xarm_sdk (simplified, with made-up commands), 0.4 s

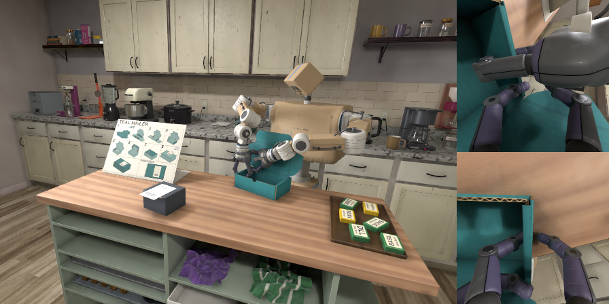R 463 -105 23, -5 0 -100, 0 -100 0, 16, tips 0 -18 144, 0 15 144. L 417 -103 89, -10 -87 -49, -7 -48 87, 25, tips 0 29 146, 0 -13 142. Base. Camera 1370 550 468, -74 -61 -27, -64 77 3
right.set_servo_cartesian([463.3, -104.8, 23.1, 179.9, 3.1, 0.1])
right.set_gripper_position(111)
right.move_thumb(0.0, -17.9, 143.6)
right.move_index(0.0, 15.1, 144.5)
left.set_servo_cartesian([416.8, -102.6, 88.9, 119.1, -1.0, -7.0])
left.set_gripper_position(167)
left.move_thumb(0.0, 28.6, 146.1)
left.move_index(0.0, -12.8, 142.3)
base.move(0.0, 0.0, 0.0)

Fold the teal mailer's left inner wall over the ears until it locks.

right.set_servo_cartesian([465.2, -105.9, 22.4, 179.9, 3.1, 0.1])
right.set_gripper_position(141)
right.move_thumb(0.0, -23.2, 145.8)
right.move_index(0.0, 13.8, 147.0)
left.set_servo_cartesian([416.4, -106.5, 89.9, 119.8, -0.3, -6.9])
left.set_gripper_position(186)
left.move_thumb(0.0, 22.2, 146.1)
left.move_index(0.0, -20.5, 147.2)
